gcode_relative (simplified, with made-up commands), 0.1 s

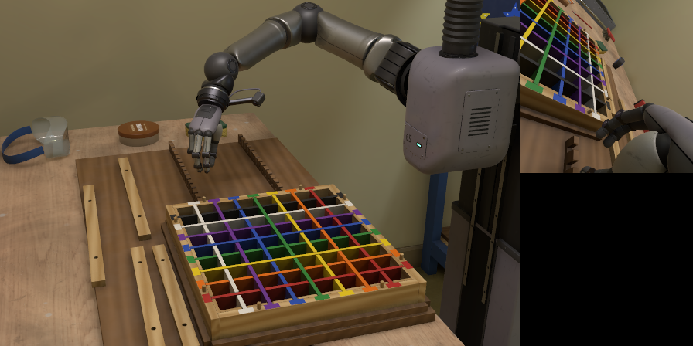R 496 -135 104, 9 14 -99, 55 82 17, 32, tips 12 17 104, 20 62 105, 6 62 105, -8 34 56. Base. Camera 753 1100 636, -26 -88 -40, -96 28 0

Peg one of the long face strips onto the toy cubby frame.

G91 G1 X15.8 Y-10.2 Z-0.1 A-0.5 B0.6 C-6.4 S32.4
